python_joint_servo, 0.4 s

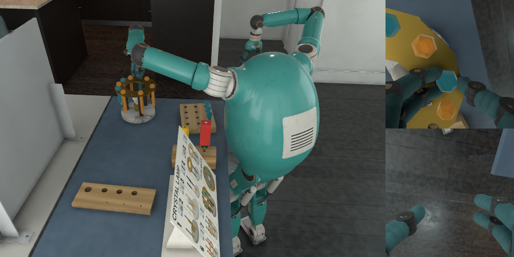R joints 112 80 -82 129 108 -84 2, 360 -199 216, 0 0 -100, 34 94 0, 58, tips 0 -38 145, 12 37 147, -12 36 147. L joints 102 69 -84 69 -78 88 -31, 578 369 188, 0 1 -100, 61 -80 -1, 14, tips 0 16 144, 12 -16 146, -12 -15 145. Torso joints 456. Base. Camera -825 841 933, 69 -40 -60, -49 -87 2
right.servo_j([1.963, 1.390, -1.429, 2.253, 1.886, -1.458, 0.041])
right.gripper.move(0.058)
right.move_thumb(0.000, -0.038, 0.145)
right.move_index(0.012, 0.037, 0.147)
right.move_middle(-0.012, 0.036, 0.147)
left.servo_j([1.786, 1.212, -1.467, 1.207, -1.361, 1.534, -0.547])
left.gripper.move(0.014)
left.move_thumb(0.000, 0.016, 0.144)
left.move_index(0.012, -0.016, 0.146)
left.move_middle(-0.012, -0.015, 0.145)
torso.move(0.456)
base.move(0.000, 0.000, 0.000)

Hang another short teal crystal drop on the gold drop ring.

right.servo_j([1.966, 1.392, -1.427, 2.255, 1.887, -1.460, 0.041])
right.move_middle(-0.012, 0.037, 0.147)
left.servo_j([1.805, 1.216, -1.461, 1.212, -1.355, 1.557, -0.543])
left.gripper.move(0.016)
left.move_thumb(0.000, 0.018, 0.145)
left.move_index(0.012, -0.018, 0.146)
left.move_middle(-0.012, -0.016, 0.146)
